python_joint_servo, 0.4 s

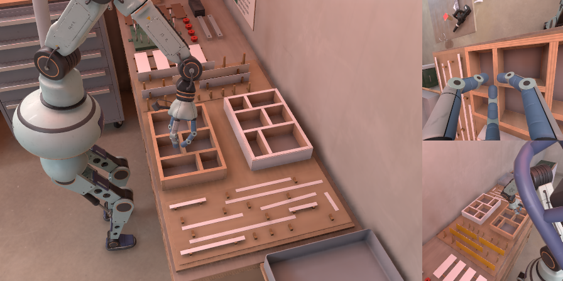R joints 31 26 107 -34 48 -59, 322 -348 115, -28 -40 -87, 53 70 -49, 18, tips 0 -17 146, 15 9 147, -14 9 147. Torso joints 274. Base. Camera 206 -1271 1079, 17 68 -72, 97 -25 0
arm.servo_j([0.549, 0.452, 1.868, -0.601, 0.837, -1.031])
arm.gripper.move(0.018)
arm.move_thumb(0.000, -0.017, 0.146)
arm.move_index(0.015, 0.009, 0.147)
arm.move_middle(-0.014, 0.009, 0.147)
torso.move(0.274)
base.move(0.000, 0.000, 0.000)

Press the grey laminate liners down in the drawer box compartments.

arm.servo_j([0.577, 0.485, 1.753, -0.290, 0.996, -0.804])
arm.move_thumb(0.000, -0.018, 0.147)
arm.move_index(0.015, 0.009, 0.146)
arm.move_middle(-0.015, 0.009, 0.146)
